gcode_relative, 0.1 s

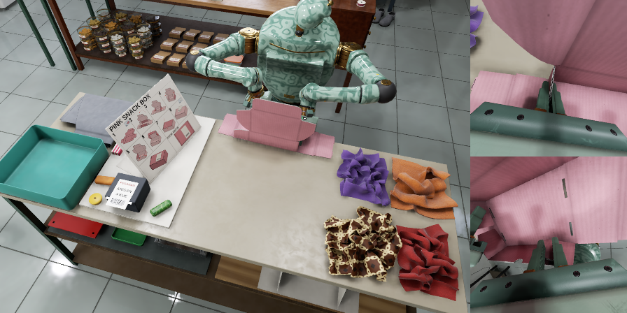R 508 -78 849, 9 34 -93, -6 -94 -35, 15. L 610 93 836, 65 -3 -76, -8 -100 -3, 3. Base. Camera 1585 67 1927, -60 -16 -78, -25 97 0

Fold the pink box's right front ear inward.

T1 G91 G1 X2.7 Y-5.8 Z16.5 A-0.3 B-1.7 C0.9 S15.5
T2 G91 G1 X0.0 Y0.0 Z0.0 A0.0 B0.0 C0.0 S0.0
